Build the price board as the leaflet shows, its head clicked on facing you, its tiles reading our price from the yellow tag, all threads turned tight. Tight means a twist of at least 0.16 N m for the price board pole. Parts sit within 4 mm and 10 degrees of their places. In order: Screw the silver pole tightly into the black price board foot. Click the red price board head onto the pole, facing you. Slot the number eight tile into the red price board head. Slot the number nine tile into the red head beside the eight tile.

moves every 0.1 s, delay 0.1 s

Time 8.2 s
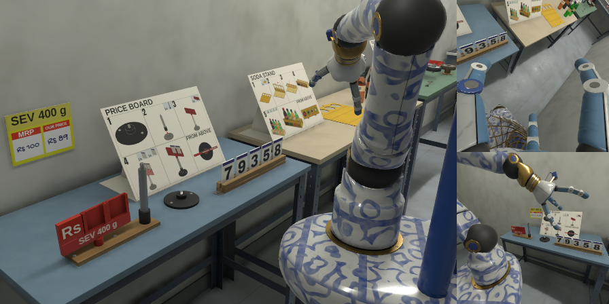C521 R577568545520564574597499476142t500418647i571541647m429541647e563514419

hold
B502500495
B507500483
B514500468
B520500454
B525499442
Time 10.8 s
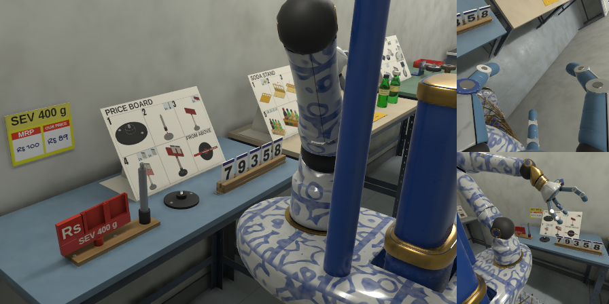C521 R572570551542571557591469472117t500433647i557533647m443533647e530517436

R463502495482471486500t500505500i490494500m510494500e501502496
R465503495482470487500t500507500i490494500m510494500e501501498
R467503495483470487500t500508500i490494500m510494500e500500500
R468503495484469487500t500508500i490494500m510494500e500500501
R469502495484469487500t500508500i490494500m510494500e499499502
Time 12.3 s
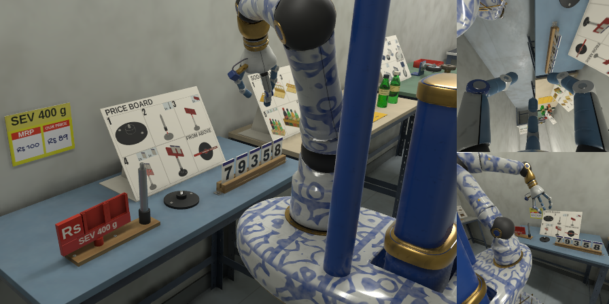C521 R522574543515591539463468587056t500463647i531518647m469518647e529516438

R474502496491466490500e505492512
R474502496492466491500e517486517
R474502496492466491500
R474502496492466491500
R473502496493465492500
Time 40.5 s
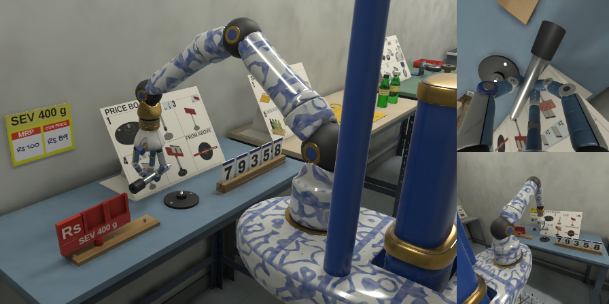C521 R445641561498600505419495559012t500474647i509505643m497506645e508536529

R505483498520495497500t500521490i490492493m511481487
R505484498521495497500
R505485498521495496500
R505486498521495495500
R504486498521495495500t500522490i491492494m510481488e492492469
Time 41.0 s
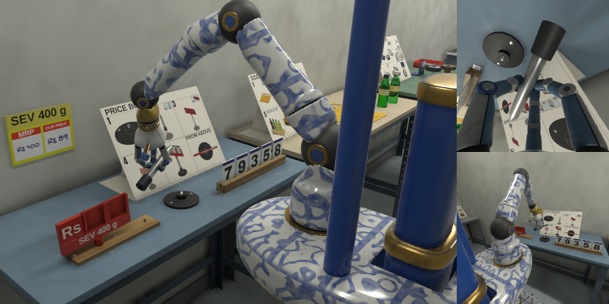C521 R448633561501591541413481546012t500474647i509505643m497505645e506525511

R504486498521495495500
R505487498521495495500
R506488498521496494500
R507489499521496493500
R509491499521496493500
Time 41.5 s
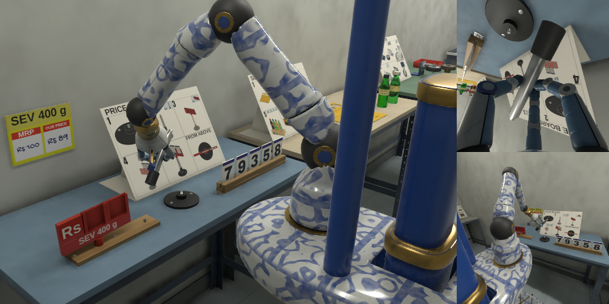C521 R451625561504570571408475529012t500474647i509505643m497505645e501522496

R511493499521497493500i492493495m509480489
R513496500522498493500
R514499500522498493500
R515501500521498493500
R516503500520499493500
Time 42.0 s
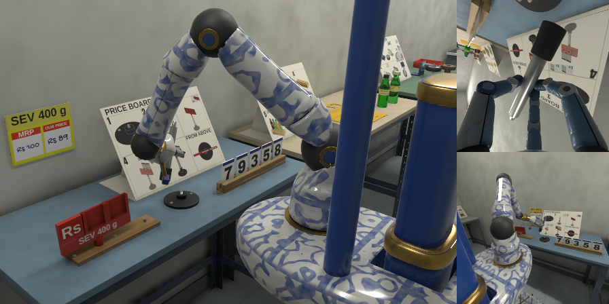C521 R458622562506537593403480515012t500474647i509505643m497505645e493528485

R515506500519499494500
R513509500517500495500
R510512501512500496500
R507514501508500497500
R504515500505500498500
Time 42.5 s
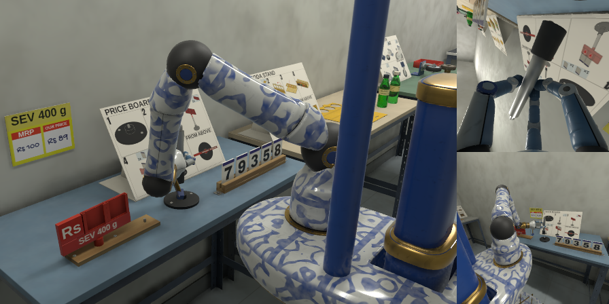C521 R465625562507508599401486508012t500474647i509505643m497505645e481543479

R501514500
R500508500t500523489i493493495
hold
hold
hold
R501500500
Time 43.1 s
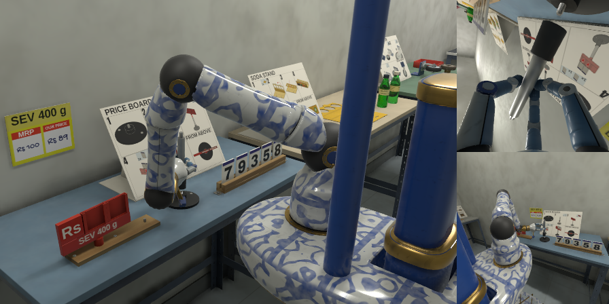C521 R465630562507505600401487508012t500474647i509505643m497505645e477550478

hold
R500500500i494492496
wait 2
R500502501
R500504501
R500505502500500499500
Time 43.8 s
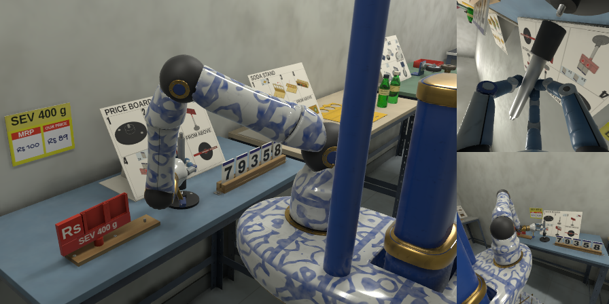C521 R465630562507505600401487508012t500474647i509505644m497505645e477550478

R500505501
R500505501
R500505501
R501505501
R501505500
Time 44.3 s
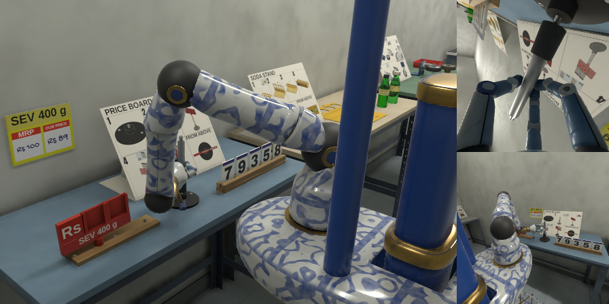C521 R465633563507505600401488508012t500474647i509505644m497505645e476553479

R500505500
R500504500
R500499500
hold
hold
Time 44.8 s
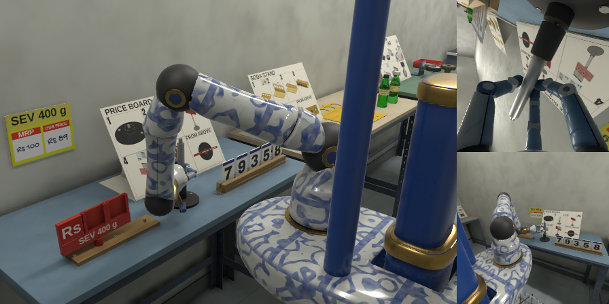C521 R465635563507505600401488508012t500474647i509505644m497506646e475554479

R501500500
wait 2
Rt500516493i496494497m508486492
Rt500505498i499498499m502496498
Rt500499500i501500500m499500500
Rt500499500i501500500m499500500
Rt500498500i502500500m498500500
Rt500498500i502501500m497500500
Rt500494500i509504501m491503500
Rt500490500i517509502m478508500
Rt500486500i520511502m467514499
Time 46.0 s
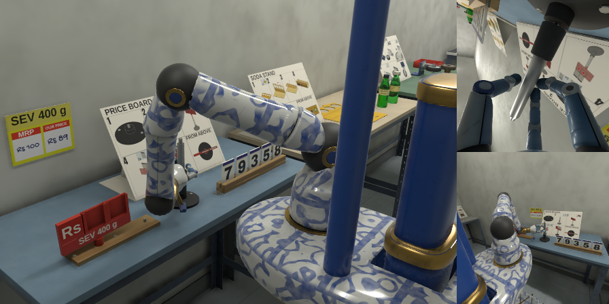C521 R465635563507505600401488508026t500468647i515509645m492510646e475554479

Rt500489499i515509501m472512499
Rt500495499m487506500
Rt500501500m498500501
Rt500503500m503498501
Rt500504500
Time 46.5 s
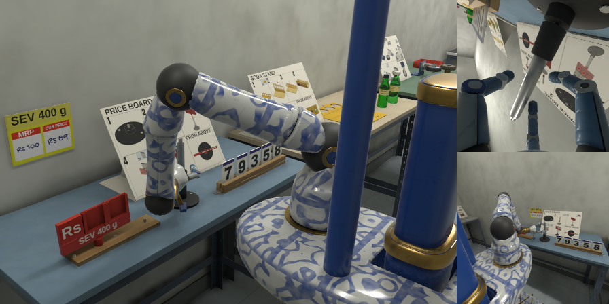C521 R465635563507505600401488508065t500457647i533519646m464520646e475554479

Rt500503500
hold
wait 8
R500500497
R500499489
R499498481
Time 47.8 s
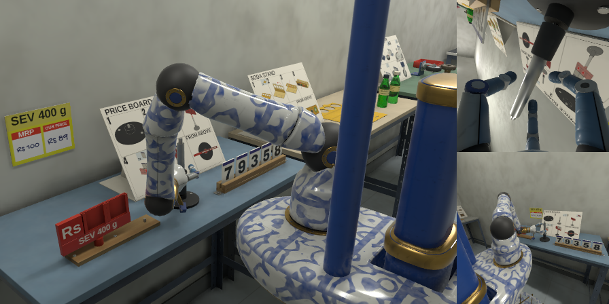C521 R465635562507505600401488508062t500461647i533519646m466519646e475554478

R498498476
R498499475
R499499480
R500499485
R500500492
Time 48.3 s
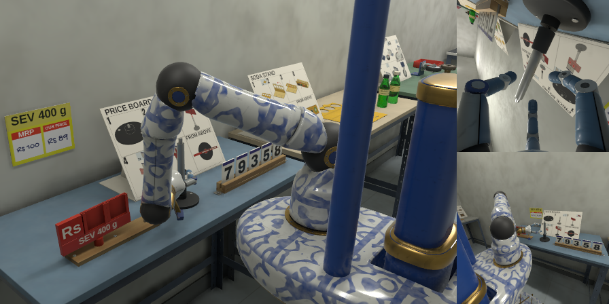C521 R464634551507505600401488508062t500461647i533519646m466519646e476553472

hold
hold
hold
R500490498t500503500i498499500m502499500
R499480496499500499500t500505499i494497499m506497499
R499475495495500494500t500502500i498499500m501500500
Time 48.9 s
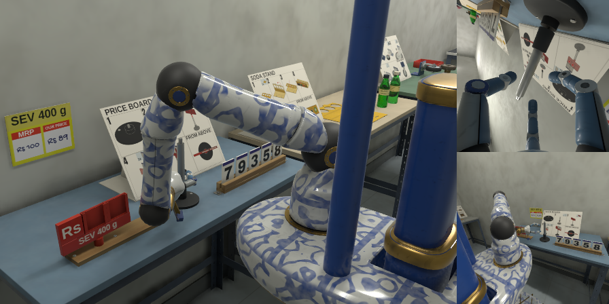C521 R464633549507505600401488508061t500461647i533519646m467519646e477551471

R499475495490499487500t500505499i494497499m506497499
R498476496486497483500t500499501i502501501m499501501
R499477496483496481500
R499479497483495480500
R499481497483493480500t500499500
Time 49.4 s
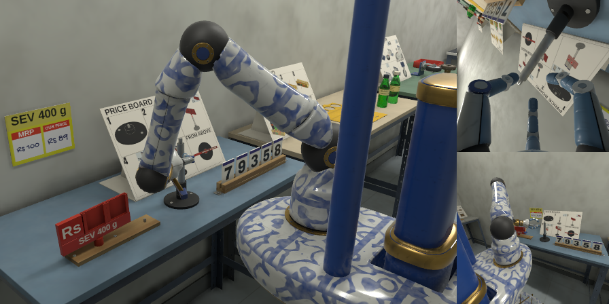C521 R463620546507524597401513504054t500464647i530517647m470518646e490531475

R499482498483492480500m499500500
R499482498483491480500
R499483498484490481500
R499483498484488482500
R500484498484487482500
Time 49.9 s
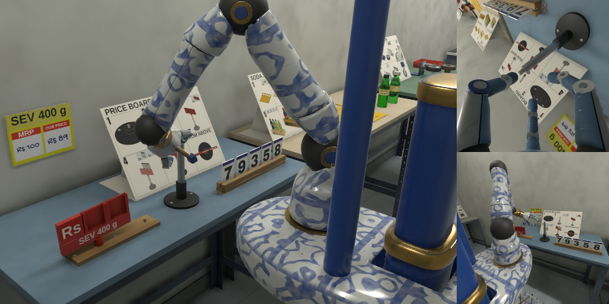C521 R463612544506551586413546479057t500463647i532518647m468518647e508515481

R500484499485486482500
R500484500485485483500
R500484501484484484500
R501485503484482485500
R501486505485481486500
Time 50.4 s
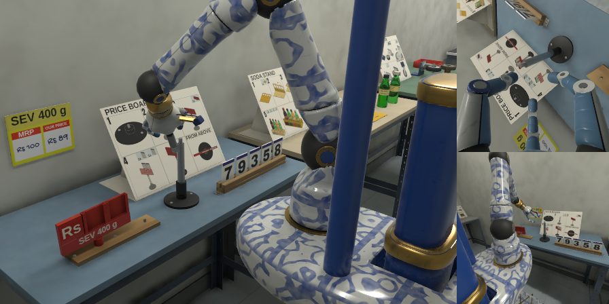C521 R463604543505573568441557443057t500463647i532518647m468518647e522508486

R502486508485481487500
R502488510484481488500
R503491513484480489500
R503493515485479490500
R504495516485479492500
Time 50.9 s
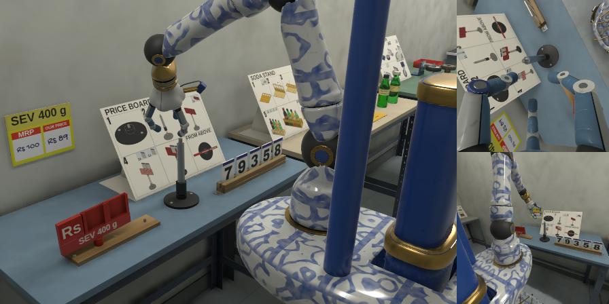C521 R463598547503589546479545413057t500463647i532518647m468518647e529506490

R504497517484478493500
R505498519484478494500
R505499520484478496500
R505501520484479498500
R505504520485481499500
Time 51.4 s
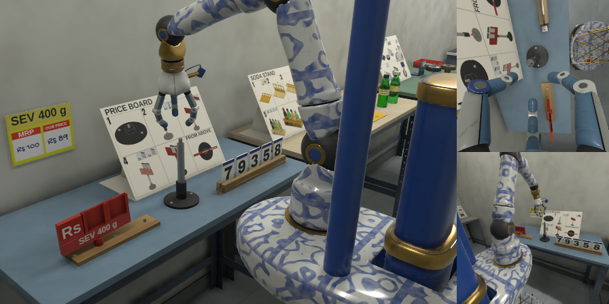C521 R466596555501598518521518404057t500463647i532518647m468518647e528508500

R504510517489485499500
R503515514493490500500
R502517508497495500500
R501515503499498500500
R500509500
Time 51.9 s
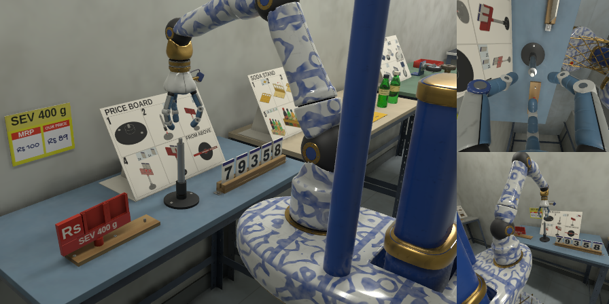C521 R468602563500600500543500410057t500463647i532518647m468518647e525514512

hold
hold
hold
hold
R500509500t500506500i495497500m505497500
R500519500t500512500i490494500m510494500
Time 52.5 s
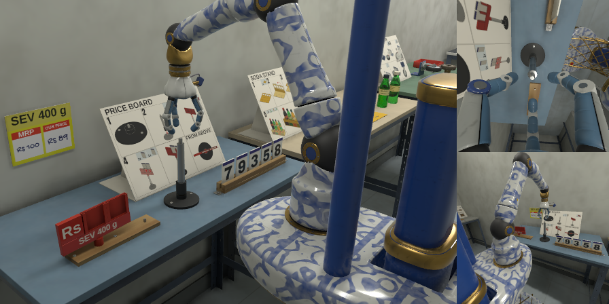C521 R468605563500600500544500410057t500463647i532518647m468518647e525514513

R500526501t500502499i497499499m503499499
R500528501t500508498i490494497m510494497
R500527500t500505500i496498500m503498500
R500526500t500504501
R500520500t500501500i499499500m501500500
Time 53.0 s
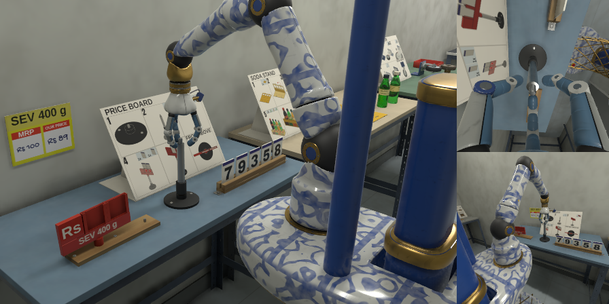C521 R468618563500600500544500410034t500475646i521512645m478512645e522517516

R500514500t500508497i489494496m511494496
R500507499t500501500i499500500m501500500
Ri502501501
hold
Rm498501501
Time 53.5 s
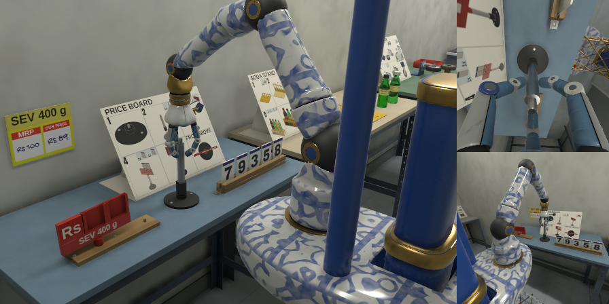C521 R468624563500600500544500410027t500478646i518511646m481511645e520519518

hold
hold
R500500501500501500500t500505500i496498500m504498500
R499500501
Rt500505500m504498500
R500500500500501500500t500505500i496498500m504498500
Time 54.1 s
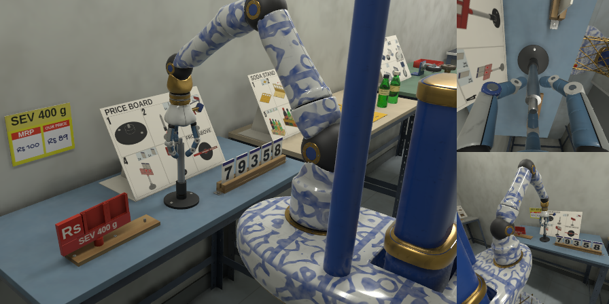C521 R467624563500600500543500410024t500481647i518510646m482511646e520519518

R500500500500502500500t500505500i496498500m504498500
R500500500500503500500t500503500i496498500m504497500
R500500500500505500500t500503498i497498498m503498498
R500500500500511500500t500508496i491494495m509494495
R500500500500527500500t500512493i485491491m514491491
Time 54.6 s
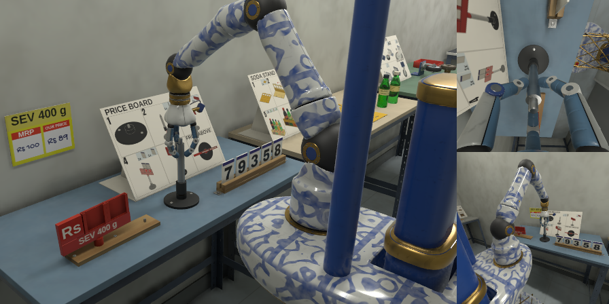C521 R467624563500600500536500407018t500484647i516509647m485509647e520519518

R500500500500543500500t500513494i484492491m515490491
R501499500500549500500
R501499500500551501500m513490492
R501499499499551501500
R500499499499551500500i484492491e489501489
